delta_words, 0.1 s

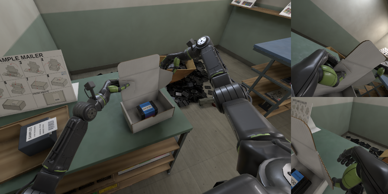R 111 404 596, -44 83 -34, -65 -4 76, 47, tips 15 16 124, 21 78 125, 4 78 125, -12 79 121, -27 81 109. L -91 392 473, 88 20 42, 43 3 -90, 2, tips 21 -40 122, 20 -57 125, 5 -57 126, -12 -59 120, -26 -56 109. Base. Head -20 45. Camera 1430, 0 71 71, 100 0 0

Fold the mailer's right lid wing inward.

R right 1 down 1 near 2 tipaway 0 open 1t500499500i500500500m500500500r500500500l500500500 L right 2 down 16 tipnear 2 tipleft 1 close 2t498473486i499517493m500511495r500499500l499501500 E501500
